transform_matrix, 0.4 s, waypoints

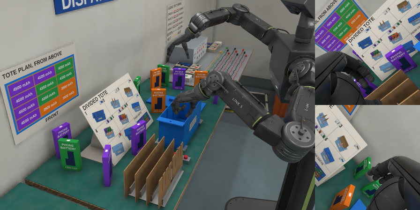R 562 -200 364, 0 0 -100, 100 0 0, 81, tips 13 -10 103, 18 89 104, 3 90 105, -11 90 102, -24 88 86. L 503 273 301, 15 -5 -99, -95 26 -16, 28, tips 13 -19 105, 20 -60 105, 5 -59 105, -9 -34 56, -18 -33 50. Base. Camera 462 1233 839, 12 -87 -47, -99 -15 2
right matrix: -0.001 1.000 -0.001 0.562 1.000 0.001 0.003 -0.200 0.003 -0.001 -1.000 0.364; gripper: 0.081; thumb: 0.013 -0.010 0.103; index: 0.018 0.089 0.104; middle: 0.003 0.090 0.105; ring: -0.011 0.090 0.102; little: -0.024 0.088 0.086
left matrix: -0.266 -0.952 0.150 0.503 -0.964 0.262 -0.048 0.273 0.006 -0.158 -0.987 0.301; gripper: 0.028; thumb: 0.013 -0.019 0.105; index: 0.020 -0.060 0.105; middle: 0.005 -0.059 0.105; ring: -0.009 -0.034 0.056; little: -0.018 -0.033 0.050
base: 0.000 0.000 0.000

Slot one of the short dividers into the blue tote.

right matrix: -0.001 1.000 -0.001 0.562 1.000 0.001 0.002 -0.200 0.002 -0.001 -1.000 0.364
left matrix: -0.266 -0.952 0.151 0.502 -0.964 0.263 -0.040 0.274 -0.001 -0.156 -0.988 0.177; middle: 0.005 -0.060 0.105; little: -0.018 -0.033 0.049
